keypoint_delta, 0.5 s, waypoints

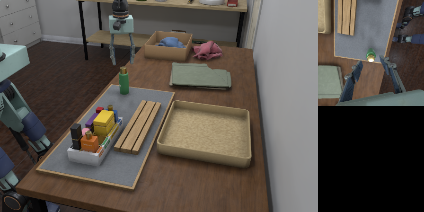R -150 465 1181, 0 100 0, -98 0 -19, 63. Camera 1420, 1 51 86, 100 -2 0

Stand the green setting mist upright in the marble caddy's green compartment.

R500564499500499502500500501
